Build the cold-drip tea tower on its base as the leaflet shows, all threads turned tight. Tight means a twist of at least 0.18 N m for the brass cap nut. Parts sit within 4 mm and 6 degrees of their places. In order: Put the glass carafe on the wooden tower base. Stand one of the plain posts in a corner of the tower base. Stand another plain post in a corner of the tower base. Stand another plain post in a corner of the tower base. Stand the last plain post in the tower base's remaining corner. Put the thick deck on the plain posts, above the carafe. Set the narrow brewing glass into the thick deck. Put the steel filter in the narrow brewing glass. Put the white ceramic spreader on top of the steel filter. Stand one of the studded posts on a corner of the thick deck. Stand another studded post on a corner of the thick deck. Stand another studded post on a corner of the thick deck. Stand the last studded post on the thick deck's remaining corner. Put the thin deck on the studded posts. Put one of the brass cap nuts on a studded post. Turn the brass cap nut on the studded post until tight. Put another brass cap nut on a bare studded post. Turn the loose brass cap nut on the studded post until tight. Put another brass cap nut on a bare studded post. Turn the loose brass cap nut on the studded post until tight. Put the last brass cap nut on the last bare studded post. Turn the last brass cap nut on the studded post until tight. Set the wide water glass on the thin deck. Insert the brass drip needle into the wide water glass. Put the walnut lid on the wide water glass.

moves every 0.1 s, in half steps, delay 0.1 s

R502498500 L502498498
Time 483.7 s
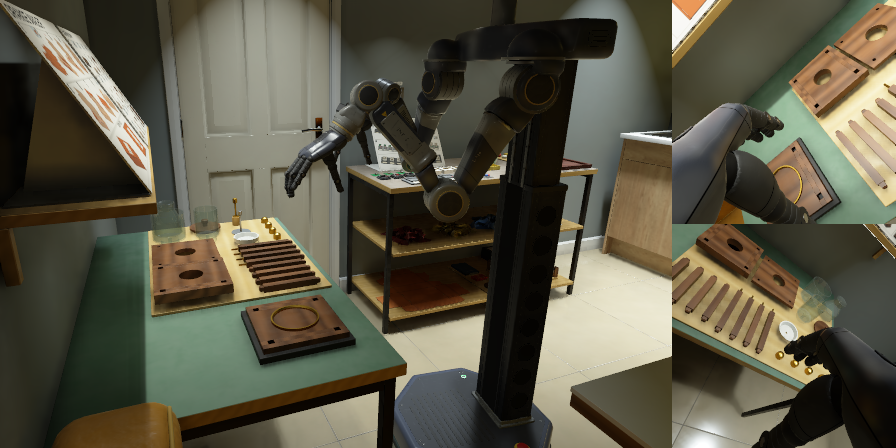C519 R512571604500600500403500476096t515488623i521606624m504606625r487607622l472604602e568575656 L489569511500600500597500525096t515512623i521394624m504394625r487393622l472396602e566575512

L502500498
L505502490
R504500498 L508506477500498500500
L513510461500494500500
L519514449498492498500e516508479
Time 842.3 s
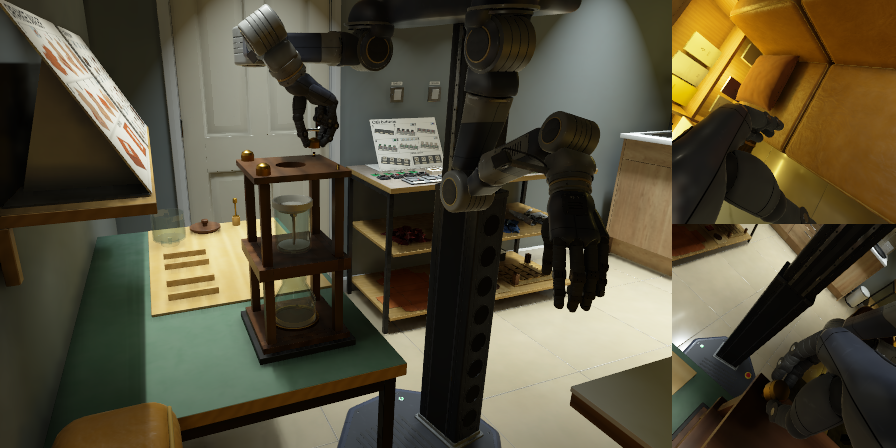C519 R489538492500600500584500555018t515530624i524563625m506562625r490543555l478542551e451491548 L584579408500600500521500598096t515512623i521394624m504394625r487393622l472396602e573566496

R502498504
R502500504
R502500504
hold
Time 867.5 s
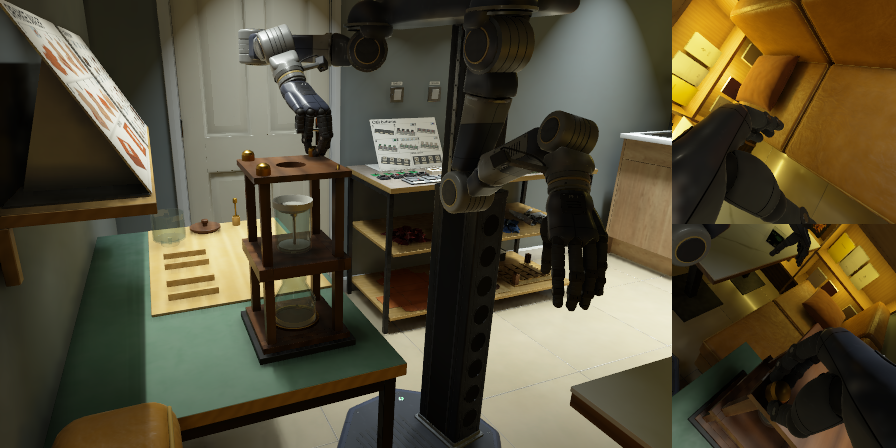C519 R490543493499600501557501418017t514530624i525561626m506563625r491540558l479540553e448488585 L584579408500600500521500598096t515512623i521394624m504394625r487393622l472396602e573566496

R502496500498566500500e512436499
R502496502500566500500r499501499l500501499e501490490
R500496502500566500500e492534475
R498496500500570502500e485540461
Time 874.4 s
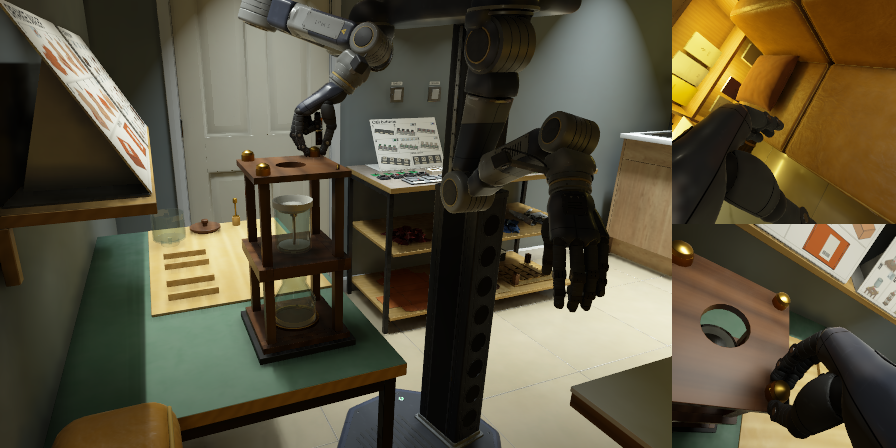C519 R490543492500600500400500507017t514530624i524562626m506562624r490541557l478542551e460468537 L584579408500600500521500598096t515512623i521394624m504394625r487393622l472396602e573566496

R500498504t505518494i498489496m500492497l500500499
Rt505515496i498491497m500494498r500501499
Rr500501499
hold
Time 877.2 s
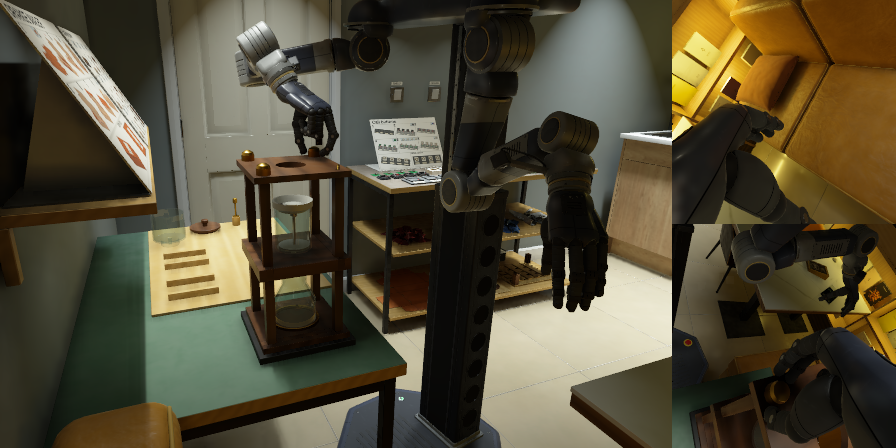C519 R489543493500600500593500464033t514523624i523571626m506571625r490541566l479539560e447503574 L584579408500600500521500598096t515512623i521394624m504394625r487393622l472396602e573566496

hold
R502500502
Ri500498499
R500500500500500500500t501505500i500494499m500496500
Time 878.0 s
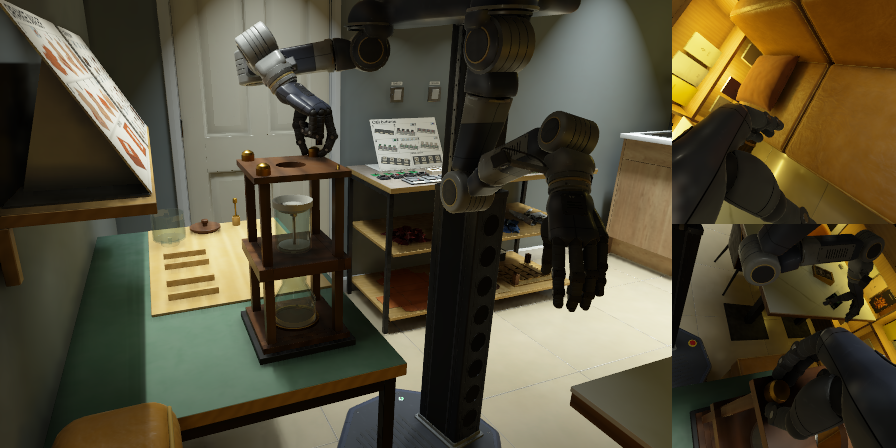C519 R489543492501600500594500466024t515527624i523566625m506567625r490541566l479539560e447502572 L584579408500600500521500598096t515512623i521394624m504394625r487393622l472396602e573566496

Rt500499500m500496500
R504500502500506500500i500501500m500496500
R502500502500518500500m500495501
R502498502500542502500t500503500i500498500m499500500
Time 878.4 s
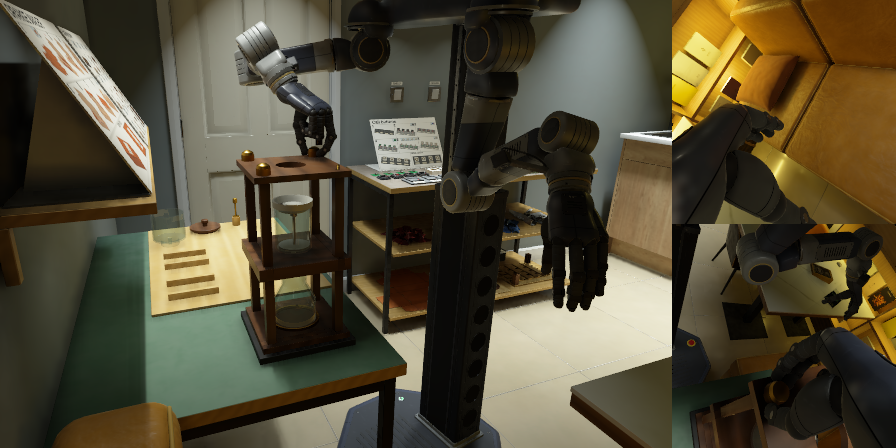C519 R489543492500600500593500463022t515526625i524564625m507562625r490541566l479539560e447502572 L584579408500600500521500598096t515512623i521394624m504394625r487393622l472396602e573566496

R504498502500572502500t501515496i499492498m499496497r500500499l500501498e501484556
R504498504500588500500t502523493i499488496m500493495r500500497l501500497e502466564
R504496502498588500500t504526491i498487496m500490495l501500497
R504496500498584500500t505528489i497485495m500488494r500500497l501500497
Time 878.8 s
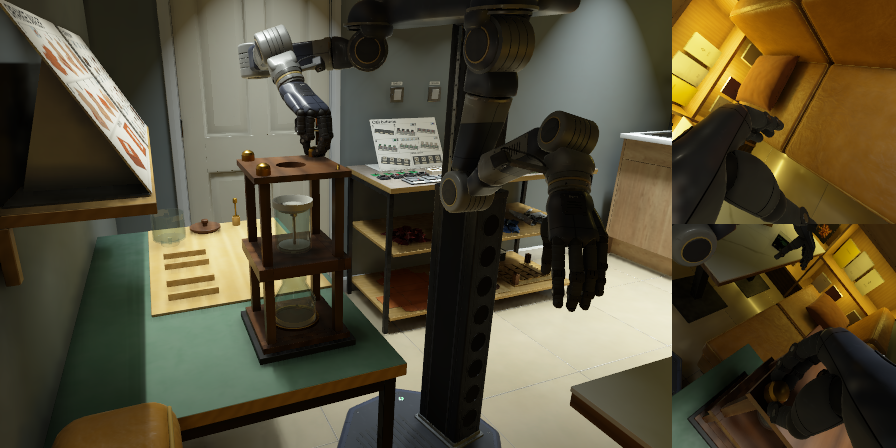C519 R489543493500600501560501420017t513529624i524562625m506561624r490541564l479539558e447498583 L584579408500600500521500598096t515512623i521394624m504394625r487393622l472396602e573566496

R502496498500580500500t506529489m499487494r500500497
R502496498500578500500l500500498e499494494 Le500502500
R502496498500576500500i498484494r500500497l500500498e496518476 Le502502500
R500496500498576500500
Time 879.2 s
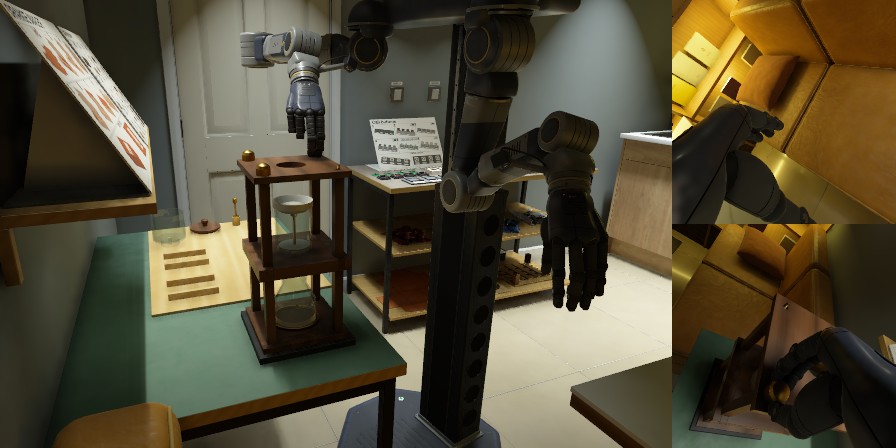C519 R490543492500600501504501400017t513530624i524562625m506561624r490540561l479539555e448492586 L584579408500600500521500598096t515512623i521394624m504394625r487393622l472396602e573566496

R500498502500572502500t507529488r500501497l500501498
R500498502500566502500
R502500500500556502500e498492432
R502500500502546500500t509528489r499501498l500501499
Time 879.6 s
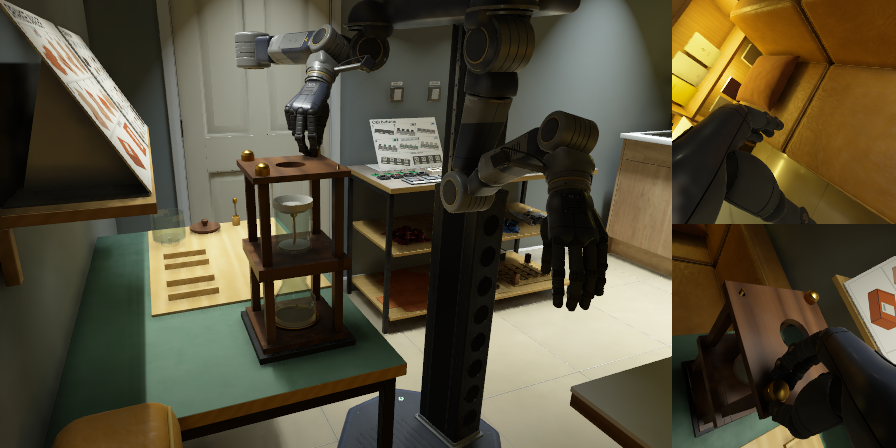C519 R489543492500600499455500411016t512531624i526562625m506561624r490541558l479540552e447492576 L584579408500600500521500598096t515512623i521394624m504394625r487393622l472396602e573566496

R502500502502536500500
R502500502502530500500
R502500502502518500500
hold
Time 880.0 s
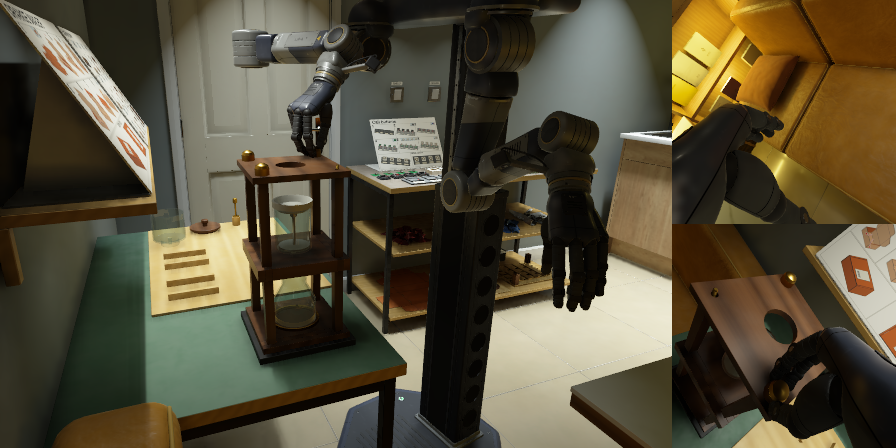C519 R489543492500600500433500425016t512530624i526562625m506561624r490542556l478541551e447492564 L584579408500600500521500598096t515512623i521394624m504394625r487393622l472396602e573566496

Rt510529489i495484494m500488495r500501499l500501499
hold
hold
hold
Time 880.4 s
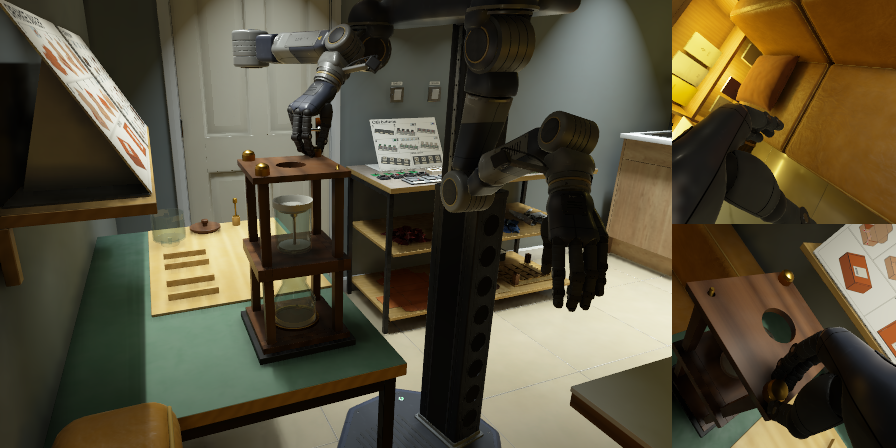C519 R489543493500600500433500425016t514530624i523563626m506559624r490543556l478542551e447491563 L584579408500600500521500598096t515512623i521394624m504394625r487393622l472396602e573566496

Rt508529488i498482493m499491496
Rt505517495i499490497m500495498
R502500500500498500500t500502500i500499500m501500500e500494502
R500498500500492500500t499499500i499501500m501503500e499494512
R500494500500482500500t500498500i499503500m500504500e498492526
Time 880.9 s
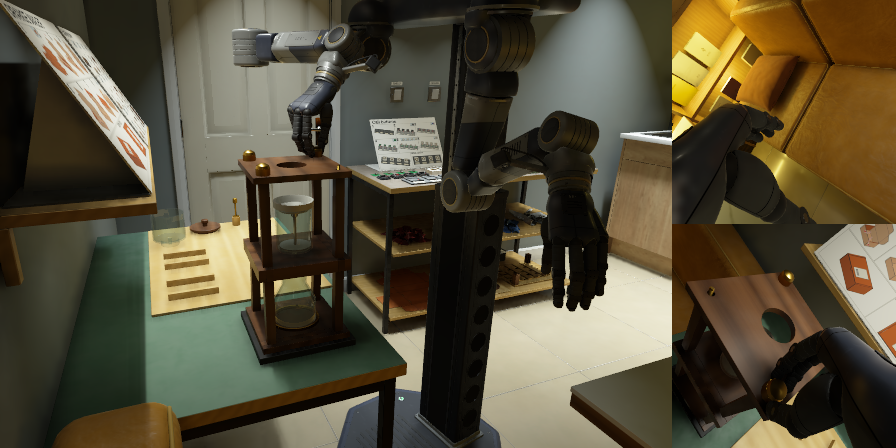C519 R489543492500600500435500424018t515528625i524564626m506559624r490543556l478542550e447491564 L584579408500600500521500598096t515512623i521394624m504394625r487393622l472396602e573566496

R502492500500466500500t500497499i499504499m500504500
R502496502500442500500t500495500i500507500m500508501r500499502l500499501
R502502504500424500500t501495500i500505500m500508501r500499504l500499503
R502502504498418500500r500498507l501498506e505510585
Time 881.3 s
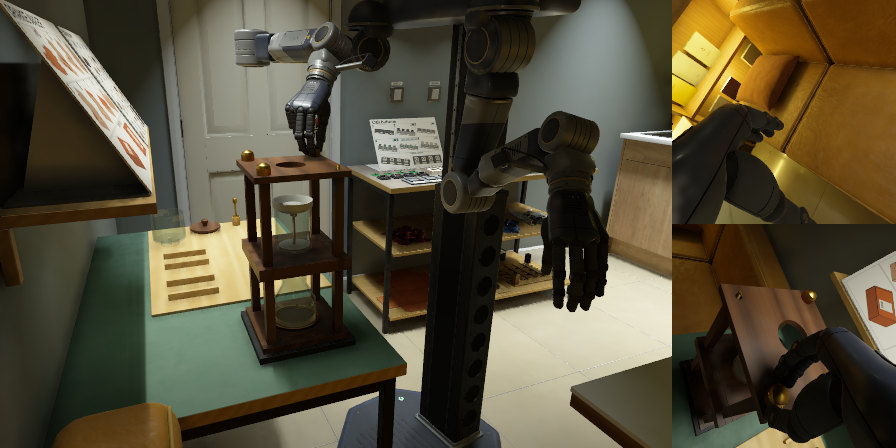C519 R489542492500600501464501407029t514524624i523570625m506566624r490542557l478541551e447491574 L584579408500600500521500598096t515512623i521394624m504394625r487393622l472396602e573566496

R502502504498422498500t501500500l501499504
R500502502498428498500t500501500m500501500r500500502
R502502500498446500500r500500502l500500502
R502500500498474500500i501500500r500500502
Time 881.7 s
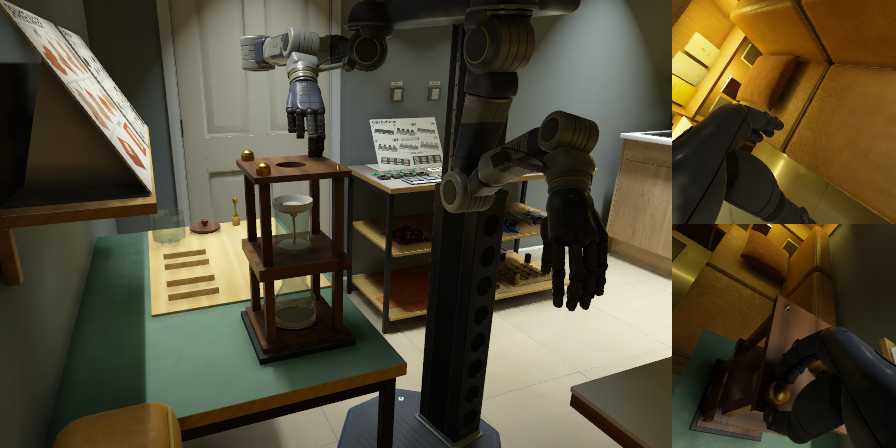C519 R489543493500600500519500402033t515522624i523571625m506570625r490541562l478540556e448494587 L584579408500600500521500598096t515512623i521394624m504394625r487393622l472396602e573566496

R502500500500492500500r500499503
Rr500500502l500500502
hold
Rr500500501
Rl501499501
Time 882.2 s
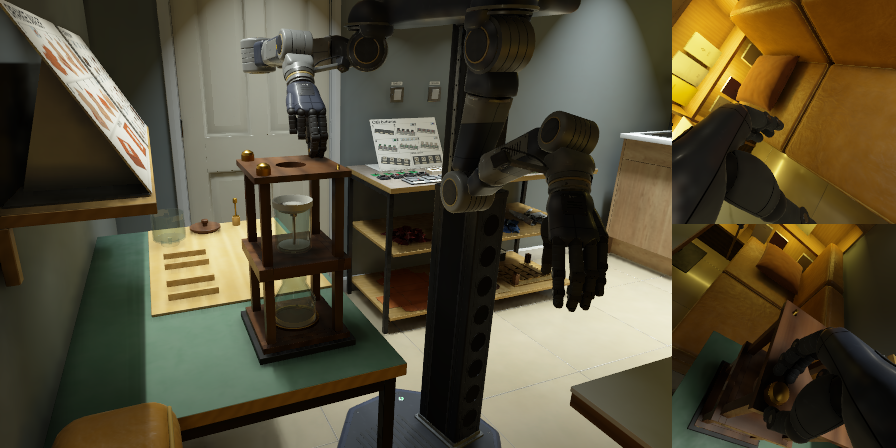C519 R489543493500600500526500403033t515522624i524571625m506570625r490540566l478540559e448495588 L584579408500600500521500598096t515512623i521394624m504394625r487393622l472396602e573566496

R502500502
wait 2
R502500502500496500500t500503500i500496500m500498501
R500500502498492500500t500505500i500494500m500496501
R500498502t500505500m500495500
R502498502500498500500t500504500i500494500m500494500
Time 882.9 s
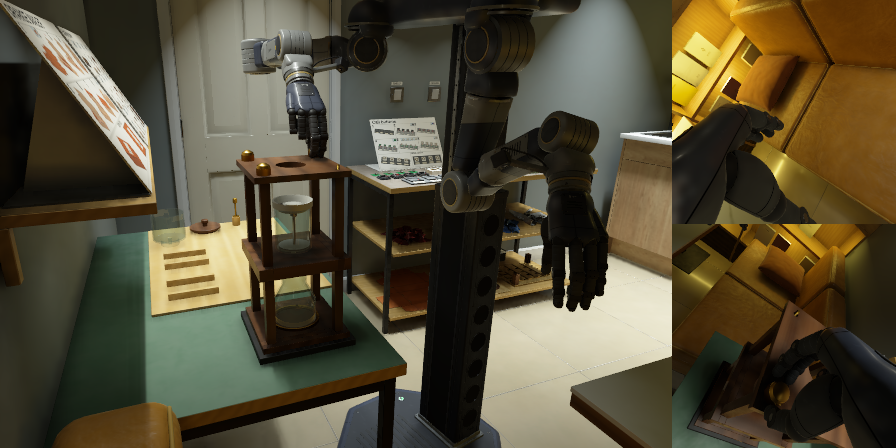C519 R489543493500600500529500404028t515525624i524568626m506569626r490540566l479539560e448496588 L584579408500600500521500598096t515512623i521394624m504394625r487393622l472396602e573566496

Rt500499500i500494500m500494500
Rt500499500i500494500m500495500
Ri499500500m500494500
R502500502t501509498i499496498m500497498
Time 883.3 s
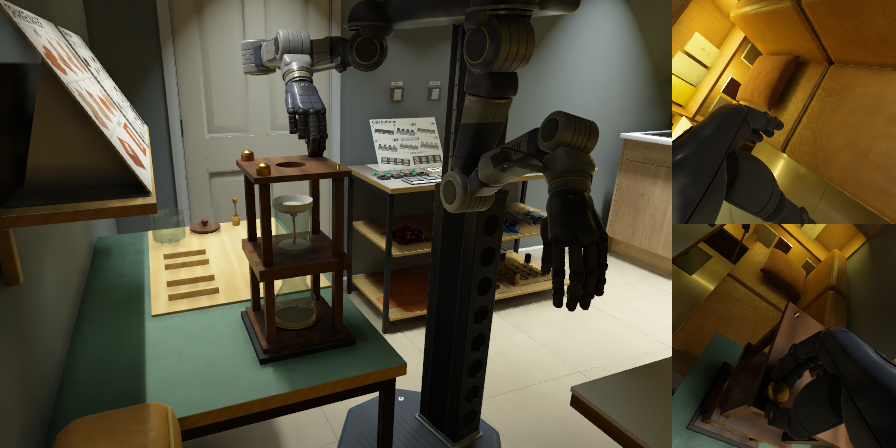C519 R489543493500600500529500404022t515525625i524562626m506562626r490540566l479539560e448496588 L584579408500600500521500598096t515512623i521394624m504394625r487393622l472396602e573566496

Rt502522494i498490497m499493496r500500497l500500498
Rt502526492i498488496m499491495l501500497
R502500502500510500500r500500497
R502500502500522500500i498486495m500490496r500500497l501501497
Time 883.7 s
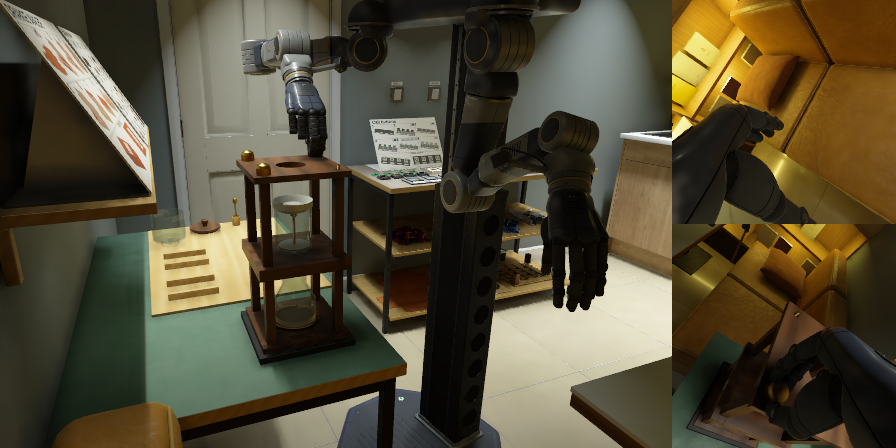C519 R489543493500600500529500404017t515529624i524562626m506560625r490540564l479539558e448496588 L584579408500600500521500598096t515512623i521394624m504394625r487393622l472396602e573566496

R502498500500530500500r500500497e498480498
R502498500500536500500t505523493r500500497l500500498
R502498500500538500500r500500497l500500498
R502498500500538502500
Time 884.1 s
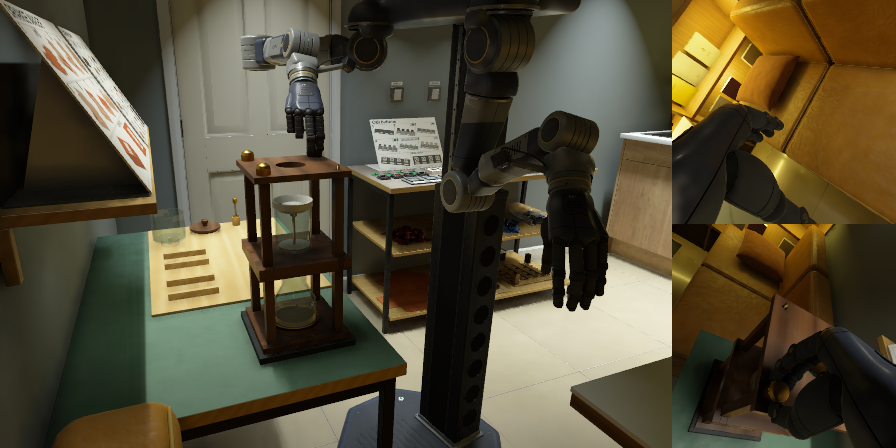C519 R489543493501600500505500400017t512529624i525560625m506560625r490540560l479540555e448493587 L584579408500600500521500598096t515512623i521394624m504394625r487393622l472396602e573566496

R502500502500536502500t507523492r500501497l500501498
R502500502500530500500t508526490i496487495m499488494l500501498
R500498500500518500500t509529489i496486495m499486494
R500498500t510532487i496484494m499484493r500501499l500501499
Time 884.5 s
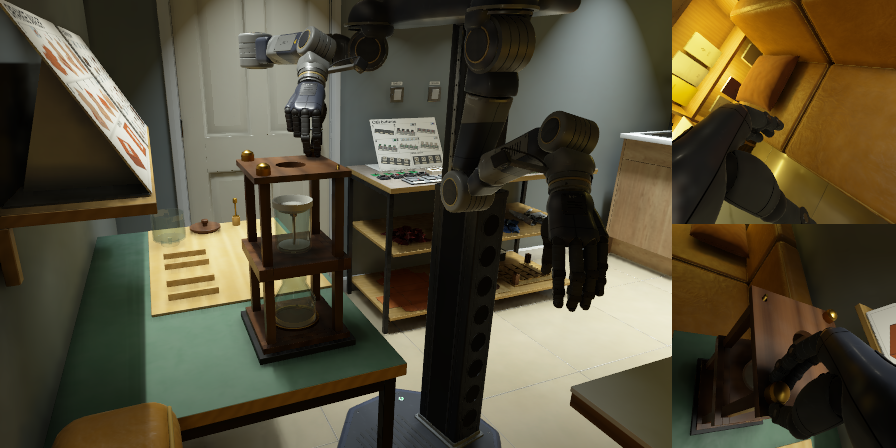C519 R489543493500600500482500402016t511529624i525560625m506561625r490540557l479541552e447492583 L584579408500600500521500598096t515512623i521394624m504394625r487393622l472396602e573566496

Rl500501499
Rm499484492r500502499
R502500502500502500500t510532487
R502500502500508500500e501492490
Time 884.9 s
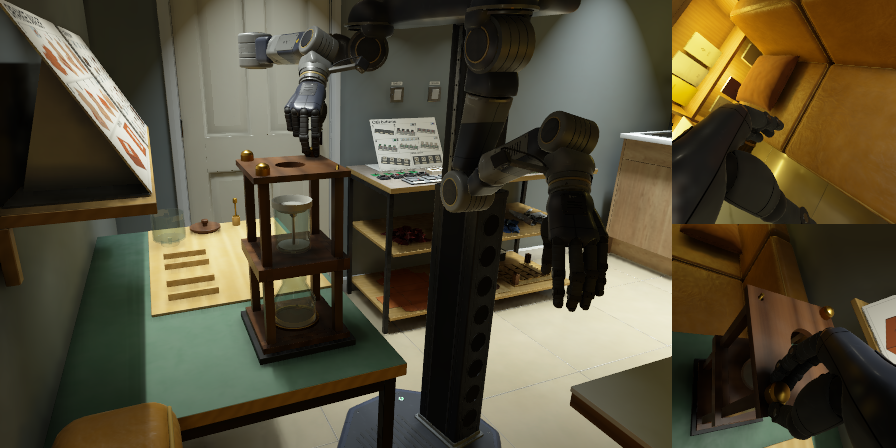C519 R489543493500600499480499402016t512529624i524560625m506561625r490542556l478542551e447492582 L584579408500600500521500598096t515512623i521394624m504394625r487393622l472396602e573566496

R502500502500516500500
R500500502500520500500
R502500502502518500500
R502500500502510500500
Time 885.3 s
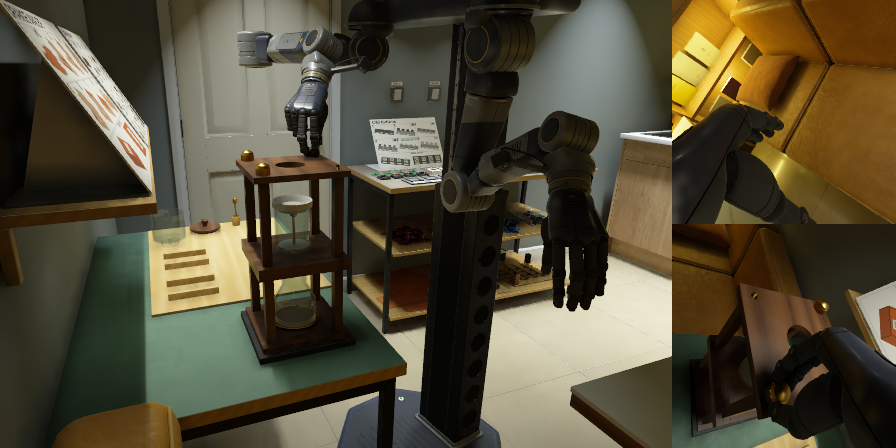C519 R489543493500600499471499404016t512529624i524560625m505560625r490543556l478542551e447491580 L584579408500600500521500598096t515512623i521394624m504394625r487393622l472396602e573566496

R500500500500504500500
hold
Rt511532487i497483493m501485493r499501500
R502500502500502500500
